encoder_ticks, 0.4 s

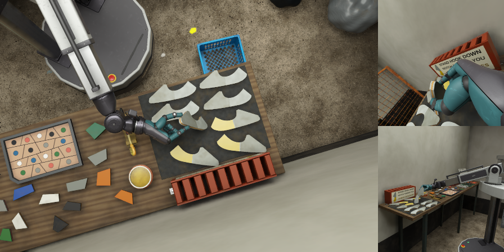R joints 40 68 136 92 -55 -27, 691 -273 940, 57 79 -22, 81 -58 0, 17, tips 15 17 122, 16 66 123, 7 32 70, -8 28 65, -17 31 57. Torso joints 698. Base. Camera 764 -366 2144, -4 8 -100, 90 44 0
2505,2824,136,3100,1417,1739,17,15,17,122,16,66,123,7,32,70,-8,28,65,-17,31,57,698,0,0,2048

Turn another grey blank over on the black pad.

2528,2855,128,2891,1466,1756,2,16,34,119,17,52,120,7,32,70,-8,29,63,-17,31,58,698,0,0,2048
